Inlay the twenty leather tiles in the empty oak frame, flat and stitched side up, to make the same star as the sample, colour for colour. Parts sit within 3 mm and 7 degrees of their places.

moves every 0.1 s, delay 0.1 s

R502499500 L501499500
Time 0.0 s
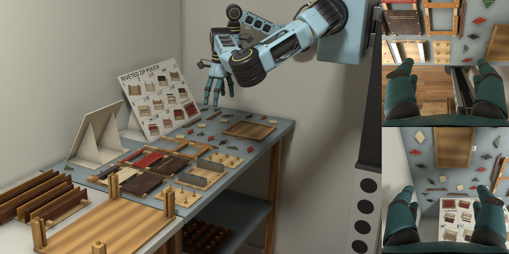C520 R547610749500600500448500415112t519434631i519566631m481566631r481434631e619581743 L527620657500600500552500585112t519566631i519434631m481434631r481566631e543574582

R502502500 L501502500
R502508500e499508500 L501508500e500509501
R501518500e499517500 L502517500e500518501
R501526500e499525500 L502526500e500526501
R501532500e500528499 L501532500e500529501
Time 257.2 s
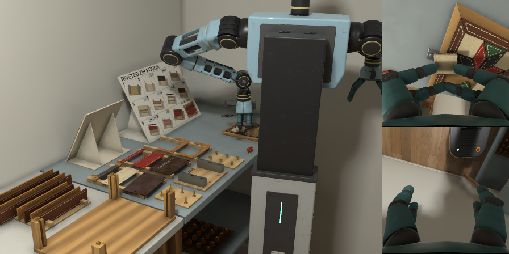C520 R675631689500600500404500527112t519434631i519566631m481566631r481434631e718569626 L562672709508600498526500597023t519520608i519480609m481494608r481506608e484586705

L533511497500523499500
L520508498500514499500
L510504499
hold
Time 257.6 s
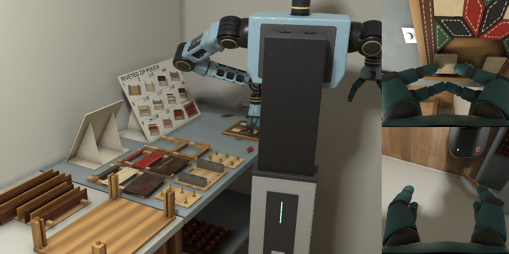C520 R675631689500600500404500527112t519434631i519566631m481566631r481434631e718569626 L573675708508600495551500586023t519520608i519480609m481494608r481506608e497595713

hold
L499500499
hold
L499500499500501500500
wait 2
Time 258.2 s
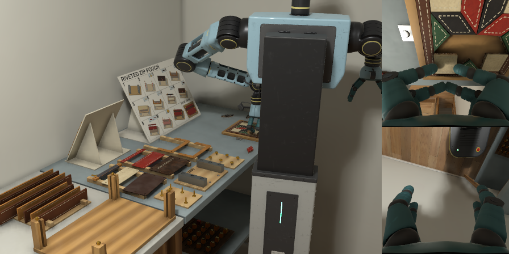C520 R675631689500600500404500527112t519434631i519566631m481566631r481434631e718569626 L573676708508600495551500586023t519520608i519480609m481494608r481506608e497595713

hold
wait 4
L500501499500499500500
L500503499
L500504499
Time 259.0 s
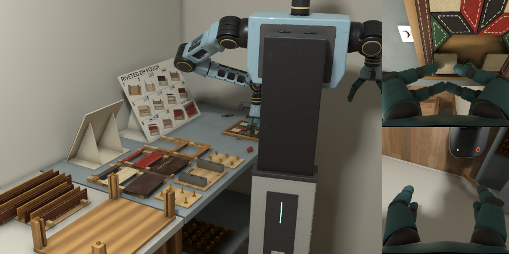C520 R675631689500600500404500527112t519434631i519566631m481566631r481434631e718569626 L574676708508600495551500586023t519520608i519480609m481494608r481506608e497595713

L499505498
L499505497500501500500
hold
hold
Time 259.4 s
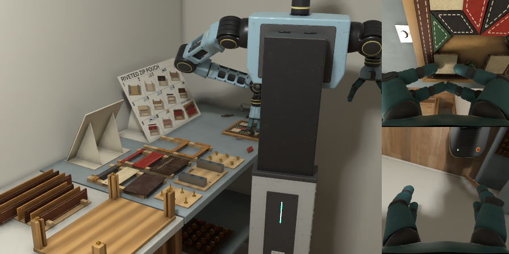C520 R675631689500600500404500527112t519434631i519566631m481566631r481434631e718569626 L573678707507600495552500586023t519520608i519480609m481494608r481506608e498596713

L500500498
hold
hold
hold
hold
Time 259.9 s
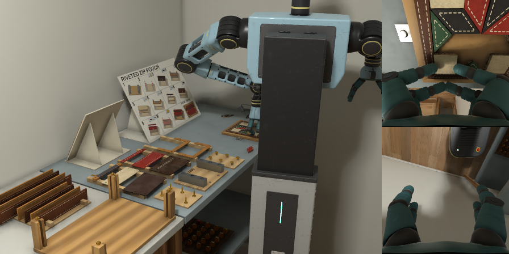C520 R675631689500600500404500527112t519434631i519566631m481566631r481434631e718569626 L574678707507600495552500586023t519520608i519480609m481494608r481506608e498597713

Lt500498499i500504497m500502498r500498498
L499499500t500499500i500499500m500499500r500499500
L499498500t500502500i500498500m500498500r500502500
L499497499t500504500i500496500m500496500r500504500
L500494499t500507503i500493502m500486500r500515500
L499491498501501500500t500504502i500496501m500483501r500517501
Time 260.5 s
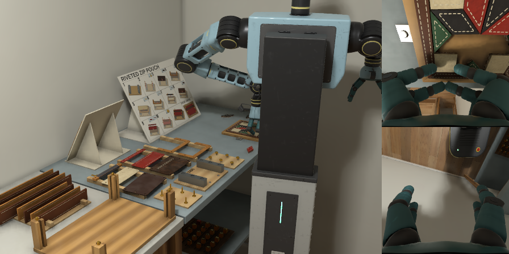C520 R675631689500600500404500527112t519434631i519566631m481566631r481434631e718569626 L573677707507600495552500586026t519521608i519479609m481492608r481508608e498596713

L497488492501506500500t500502500
L493488483500512500500t500500499
L489491470500521500500e494493499
L486495459500529500500r500502500
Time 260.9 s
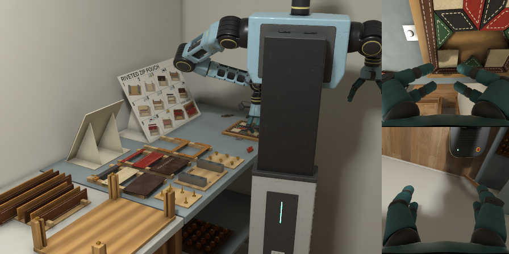C520 R675631689500600500404500527112t519434631i519566631m481566631r481434631e718569626 L573674705507600495557500582034t519525610i519475610m481476609r481523609e496595713

L483498450500535500500
L482500445500538500500
L480500443499540501500
L481500443499540501500
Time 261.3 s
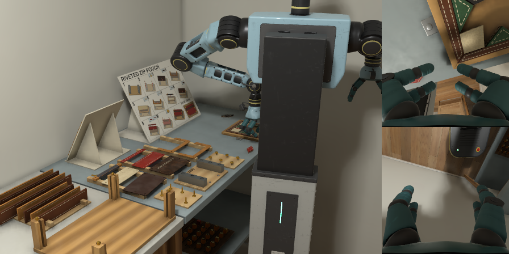C520 R675631689500600500404500527112t519434631i519566631m481566631r481434631e718569626 L568673690505600493583499556034t519525609i519475610m481475609r481525609e494594711

L483500450499535501500
L486502459500529500500e506509499
L490503472500520500500
L494504482500513500500
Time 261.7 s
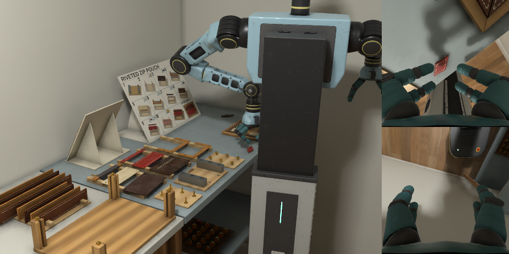C520 R675631689500600500404500527112t519434631i519566631m481566631r481434631e718569626 L562673673501600492599500517034t519525609i519475610m481475609r481525609e495598710

hold
L498502495
hold
hold
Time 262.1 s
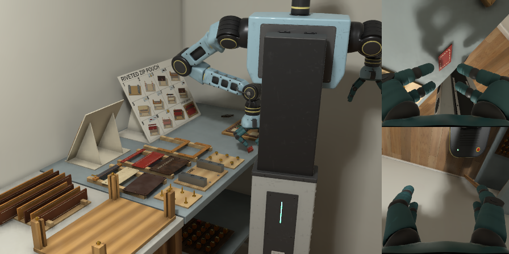C520 R675631689500600500404500527112t519434631i519566631m481566631r481434631e718569626 L560674668500600492600500506034t519525609i519475610m481475609r481525609e496599710

hold
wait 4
L499503500t500499500i500501500m500502500r500498500
L499507500t500497499i500504498m500504498r500495498
L499511499t500499500i500501500m500501500r500499500
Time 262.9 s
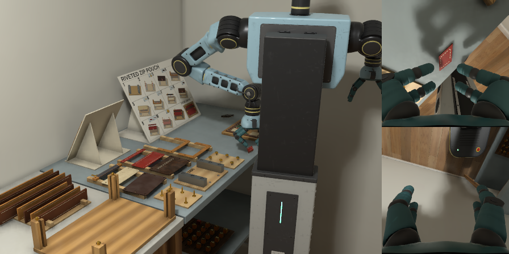C520 R675631689500600500404500527112t519434631i519566631m481566631r481434631e718569626 L560675668500600492600500506033t519525609i519475610m481476609r481525609e496599710

L500512499499500499500t500497498i500504498m500504498r500496498
L500511499t500499500i500502500m500501500r500499500
L500509499t500497499i500504498m500504499r500496499
L499507499500500500500t500499500i500501499m500501500r500499500
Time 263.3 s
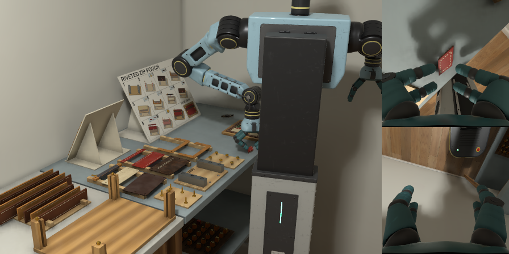C520 R675631689500600500404500527112t519434631i519566631m481566631r481434631e718569626 L560679668501600491600500506027t519522608i519478609m481479608r481521608e497600709

Lt500500501i500499501m500499501r500501501
hold
Li500499501
hold
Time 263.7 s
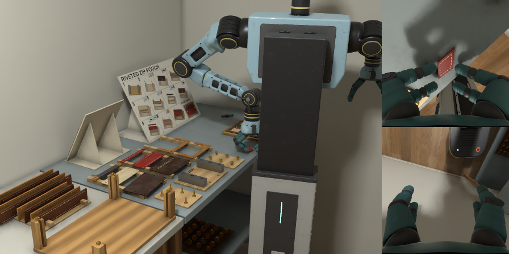C520 R675631689500600500404500527112t519434631i519566631m481566631r481434631e718569626 L560680668500600491600500506027t519522609i519478609m481478609r481522609e497601709

hold
Lt500495500i500505500m500505500r500495500
hold
Lt500495500i500505500r500495500
Lt500495500i500505500m500505500r500495500
Lt500495500i500505500m500505500r500495500
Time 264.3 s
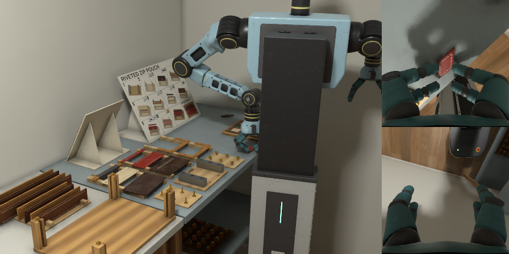C520 R675631689500600500404500527112t519434631i519566631m481566631r481434631e718569626 L560680668501600491600500506018t519517609i519483609m481483609r481517609e497601709

Lt500499500i500501500m500505500r500495500
Lt500501500i500499500m500505500r500495500
Lm500505500r500495500
Lm500505500r500495500
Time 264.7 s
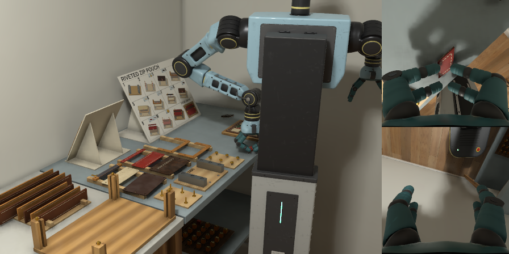C520 R675631689500600500404500527112t519434631i519566631m481566631r481434631e718569626 L560680668501600491600500506014t519515609i519484609m481488609r481511609e497600709

Lm500505500r500495500
Lm500505500r500495500
Lt500499500i500501500m500501500r500499500
Lt500497498i500504498m500502498r500498498
Lt500495498i500507497m500504496r500495496
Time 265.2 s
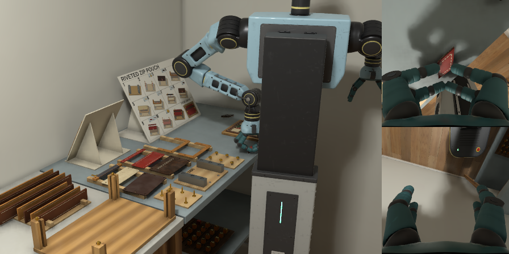C520 R675631689500600500404500527112t519434631i519566631m481566631r481434631e718569626 L560680668501600491600500506014t519515609i519485609m481493608r481506609e497600709

L499499500t500495497i500507496m500506495r500494495
L500495500m500505496r500495496
L500489504
L501483512500498500500
L502481525500497500500
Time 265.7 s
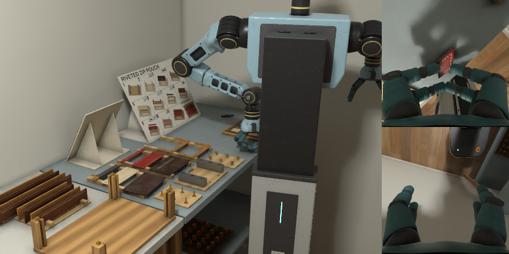C520 R675631689500600500404500527112t519434631i519566631m481566631r481434631e718569626 L560678669501600491600500506014t519515609i519485609m481494608r481506608e497600709

L504481538500495500500
L505486550500494500500
L507491558500493500500
L507496562500493500500e499479511
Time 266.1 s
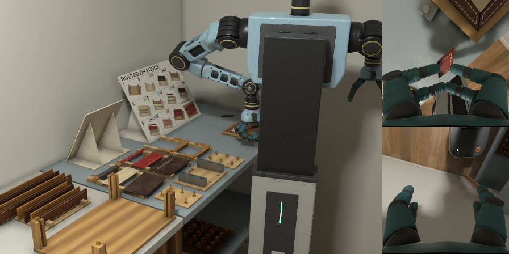C520 R675631689500600500404500527112t519434631i519566631m481566631r481434631e718569626 L562672682501600491599500512014t519515609i519485609m481494608r481506608e493593712

L507499563501493500500e502482512
L507503559501493500500
L506508551501494500500
L504511538501495500500
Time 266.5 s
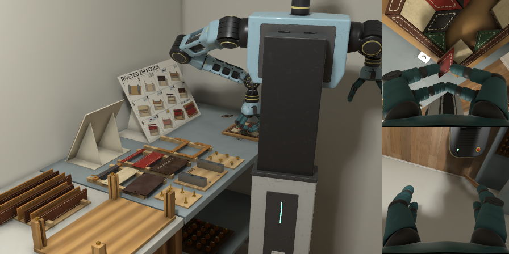C520 R675631689500600500404500527112t519434631i519566631m481566631r481434631e718569626 L564672703501600491598500520014t519515609i519485609m481494608r481506608e494587715

L502510525
L501506514501498499500
hold
hold
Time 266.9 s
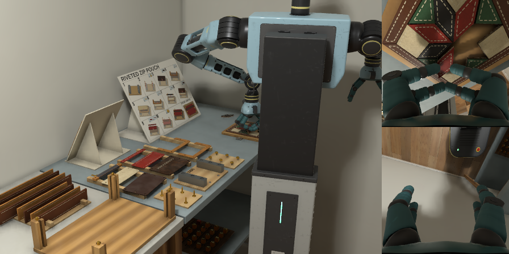C520 R675631689500600500404500527112t519434631i519566631m481566631r481434631e718569626 L565675712502600491597500523014t519515609i519485609m481494608r481506608e496587717

hold
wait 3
L500501499
hold
L500503499
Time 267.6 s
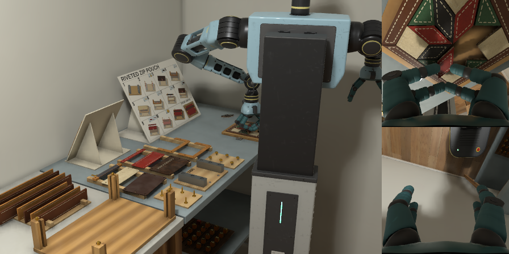C520 R675631689500600500404500527112t519434631i519566631m481566631r481434631e718569626 L565676712502600491597500523014t519515609i519485609m481494608r481506608e495587717

L499505499
L499506498
L499505497
L499503497
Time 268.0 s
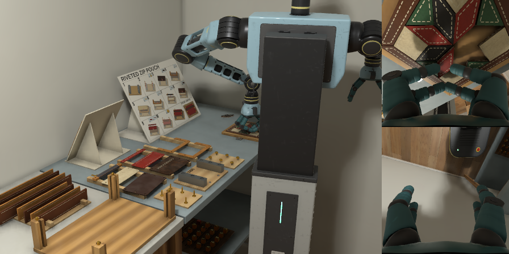C520 R675631689500600500404500527112t519434631i519566631m481566631r481434631e718569626 L566677712502600491597500523014t519515609i519485609m481494608r481506608e496588717

hold
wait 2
Lt500498499i500504498m500502499r500498499
L499499500t500499500i500499500m500499500r500499500
L499498500t500502500i500498500m500498500r500502500
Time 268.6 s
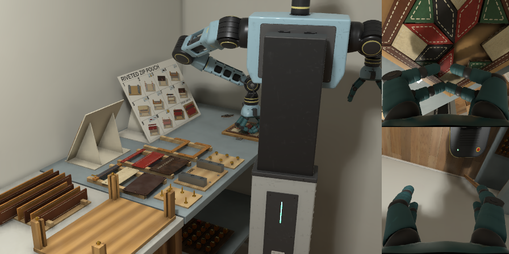C520 R675631689500600500404500527112t519434631i519566631m481566631r481434631e718569626 L565678711502600491597500523014t519515609i519485609m481494608r481506608e496588717

L500497499t500505500i500495500m500496500r500504500
L500494499t500511501i500490501m500485500r500516500
L499491501t500508501i500492501m500484501r500517501
L497488509500495500500t500505500i500495500
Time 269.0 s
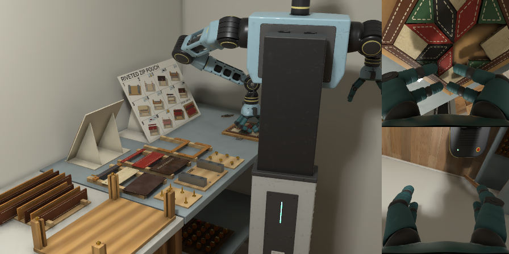C520 R675631689500600500404500527112t519434631i519566631m481566631r481434631e718569626 L565676712502600492597500524029t519523610i519477610m481483609r481517609e495588717

L494488521500489500500
L490491536499480500500
L487495550500472500500
L485498561500466500500r500501500
